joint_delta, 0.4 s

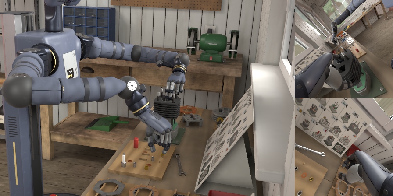R joints 89 71 -92 109 62 -61 48, 560 -347 113, 0 0 -100, 100 -5 0, 10, tips 15 29 125, 15 65 126, 7 43 74, -10 40 66, -21 39 59. L joints 74 50 -74 89 130 -64 -67, 526 126 134, -2 -35 -94, 4 94 -35, 61, tips 15 -7 124, 23 -83 125, 7 -84 126, -10 -43 56, -22 -42 51. Torso joints 580. Base. Camera 720 -1410 608, -18 94 -29, 98 20 4

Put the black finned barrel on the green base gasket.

R500503500503499500501500t500500500i500500500m500500500r500500500l500500500 L453497507490498517459485t503460491i500514499m498517496r500500500l501501501 B500500500
